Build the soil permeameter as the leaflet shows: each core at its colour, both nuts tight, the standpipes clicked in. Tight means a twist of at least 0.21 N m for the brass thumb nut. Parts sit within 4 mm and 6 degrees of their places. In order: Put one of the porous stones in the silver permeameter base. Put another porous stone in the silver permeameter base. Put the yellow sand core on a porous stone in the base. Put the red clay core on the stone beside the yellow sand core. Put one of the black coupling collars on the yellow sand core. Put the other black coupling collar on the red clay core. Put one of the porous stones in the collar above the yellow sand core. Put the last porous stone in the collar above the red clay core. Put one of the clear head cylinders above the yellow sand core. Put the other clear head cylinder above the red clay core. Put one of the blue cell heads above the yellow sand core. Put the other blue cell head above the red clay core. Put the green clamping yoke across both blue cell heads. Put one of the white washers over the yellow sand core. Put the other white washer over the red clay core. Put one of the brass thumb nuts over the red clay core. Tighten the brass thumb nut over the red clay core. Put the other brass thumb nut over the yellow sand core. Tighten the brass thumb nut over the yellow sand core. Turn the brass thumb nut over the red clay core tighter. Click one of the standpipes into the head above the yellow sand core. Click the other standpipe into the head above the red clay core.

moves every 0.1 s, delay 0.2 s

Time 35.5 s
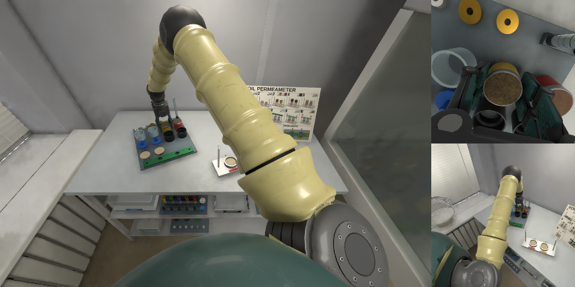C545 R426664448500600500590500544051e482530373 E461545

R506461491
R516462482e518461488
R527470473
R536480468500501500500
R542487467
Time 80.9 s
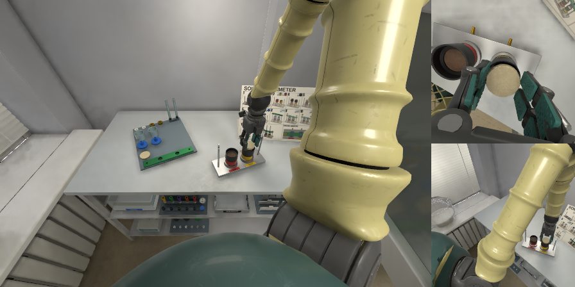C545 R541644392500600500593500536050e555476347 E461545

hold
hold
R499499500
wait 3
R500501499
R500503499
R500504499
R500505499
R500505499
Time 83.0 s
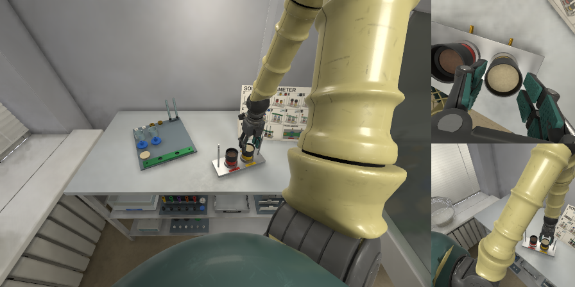C545 R541647392500600500593500536060e554478350 E461545

R495483500
R485473500
R472468500
R459472501
R450481502500500500508
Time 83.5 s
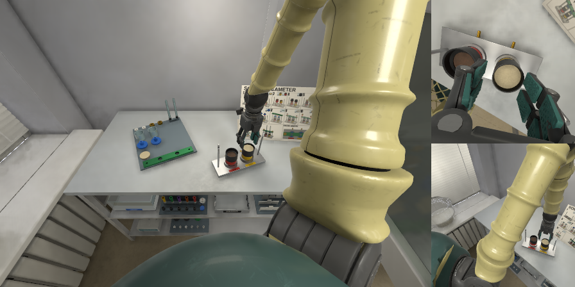C545 R536639392500600500593500536060e553474345 E461545

R446489503
R445494502
R445498501
R444501502e468506505
R444504502e468508507
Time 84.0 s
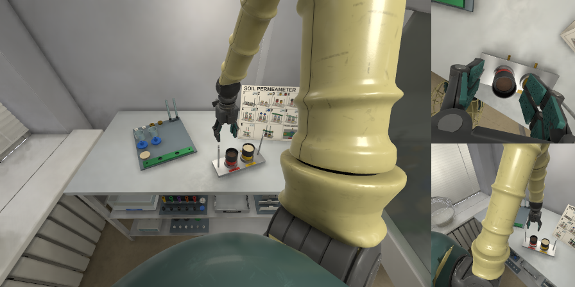C545 R509631393501600500593499536068e537469339 E461545

R445506502
R445507502
R445508502
R445510502
R445511502
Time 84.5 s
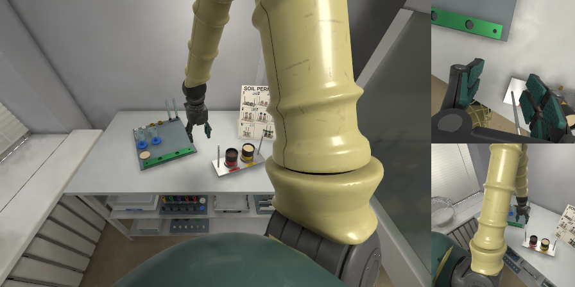C545 R479634394501600500593499536068e516473342 E461545

R446512502
R446513502
R446514502
R446515503
R448516503
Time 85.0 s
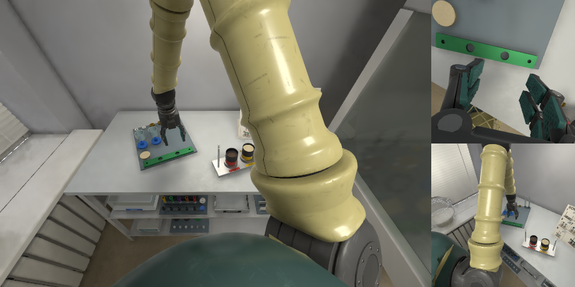C545 R449641395501600500593499536068e495482344 E461545

R448517502
R449518502
R451520502
R459519502
R469517501
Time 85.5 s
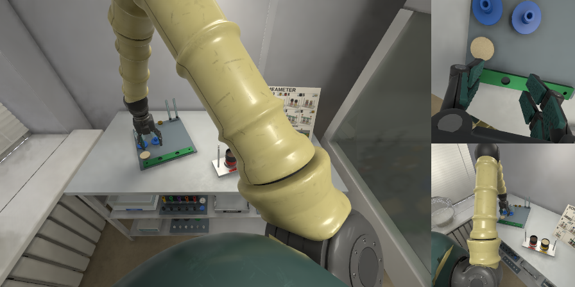C545 R420650396500600500593500536068e475495344 E461545

R481514501
R491510501
R497505501
hold
hold
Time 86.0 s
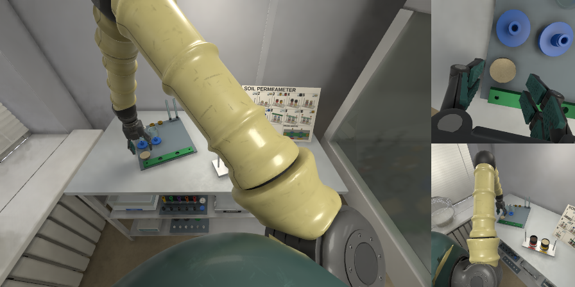C545 R408658397500600500593500536068e464506345 E461545

hold
R500500500
hold
R501500500
hold
R500500500
hold
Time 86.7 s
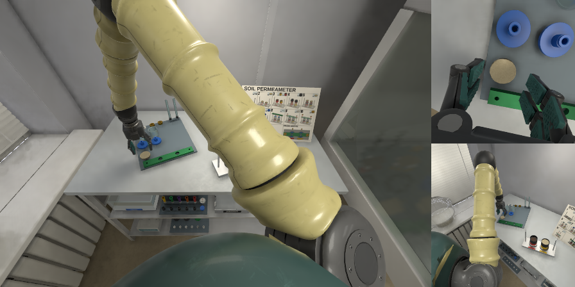C545 R408658397500600500593500536068e464506345 E461545

hold
R500504500
R500509500
R499516500
R499520500
R500519500
R500515500
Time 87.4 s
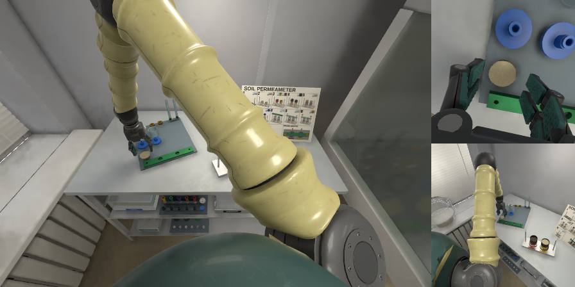C545 R408662397500600500593500536068e463509347 E461545

R500510499
R500505499
R500502500
hold
R500500500500500500460
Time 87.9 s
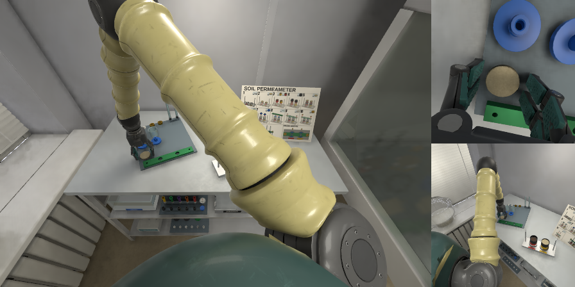C545 R408669397500600500593500536068e461514349 E461545

R500499499500500500460
R500499499500500500460
R500500500500500500460
R500500500500500500490
R500500500500500500490
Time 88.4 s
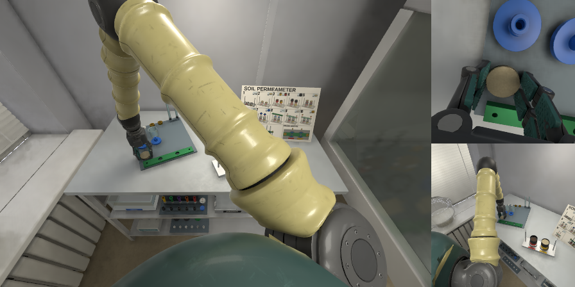C545 R408669397500600500593500536050e461514349 E461545

R500500500500500500490
hold
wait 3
R500492499
R501483499
R506470499
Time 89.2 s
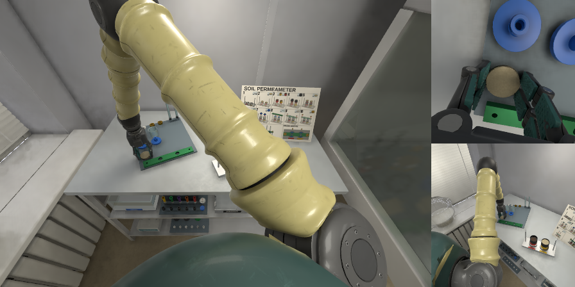C545 R408669397500600500593500536050e461515349 E461545

R513461498
R522457497
R530457496
R536461495e534464492
R540466495e535467493
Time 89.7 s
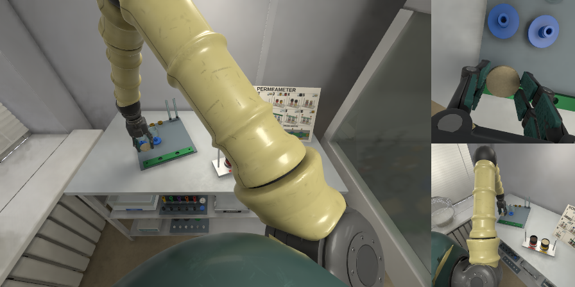C545 R415651396499600501593500536050e468501344 E461545

R543470495e535469492
R545472494e536471491
R547474494
R548477494
R549479494
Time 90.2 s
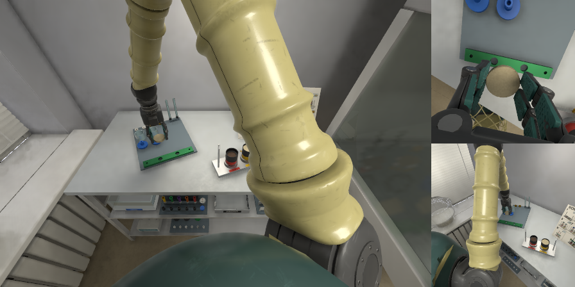C545 R436635394499600501593501536050e488482339 E461545

R550481494
R551484494
R552486494
R552488494
R552490494
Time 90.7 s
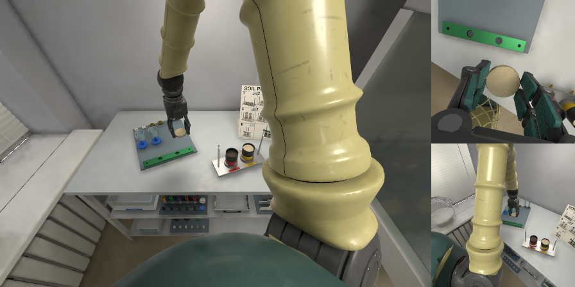C545 R465623390499600500593501536050e509470334 E461545

R553493493
R553496493
R553500494
R552504494
R550512494
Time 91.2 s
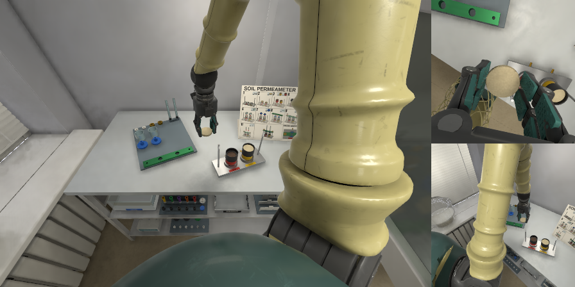C545 R491619387499600500593501536050e529463329 E461545

R548520494
R539530496
R527538498
R514539499
R504533499
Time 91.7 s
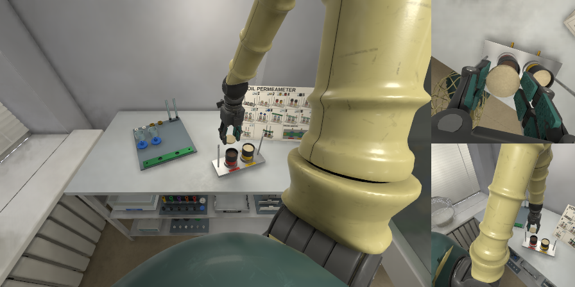C545 R518629384499600500593501536050e543464332 E461545

R500523499
R500515499
R500508499
R500504500
hold
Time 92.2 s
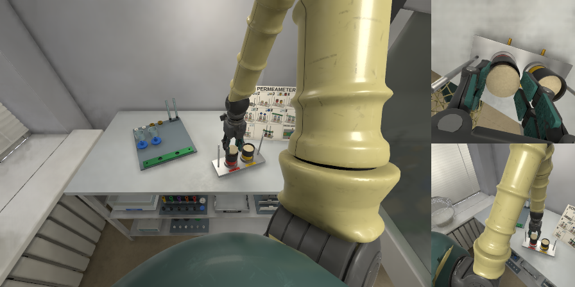C545 R520643384500600500593500536050e538473345 E461545

hold
hold
hold
hold
R499502499
R499504499
